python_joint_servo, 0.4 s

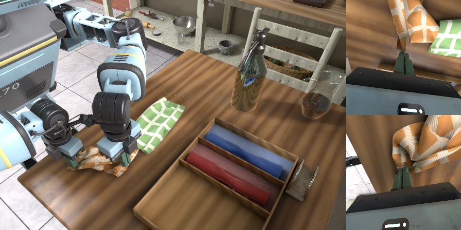R joints 124 26 -95 115 87 -86 -9, 434 -68 776, 0 -1 -100, 99 14 0, 2. L joints 132 6 -96 66 -82 88 61, 600 10 840, 0 0 -100, -3 100 0, 2. Torso joints 281. Base. Camera 962 -244 1446, -43 56 -71, 80 60 0
right.servo_j([2.164, 0.459, -1.655, 2.002, 1.517, -1.500, -0.163])
right.gripper.move(0.002)
left.servo_j([2.301, 0.106, -1.675, 1.149, -1.428, 1.540, 1.064])
left.gripper.move(0.002)
torso.move(0.281)
base.move(0.000, 0.000, 0.000)

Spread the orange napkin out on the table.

right.servo_j([2.215, 0.485, -1.602, 1.998, 1.594, -1.553, -0.384])
right.gripper.move(0.000)
left.servo_j([2.330, 0.149, -1.665, 1.200, -1.403, 1.561, 1.260])
left.gripper.move(0.005)
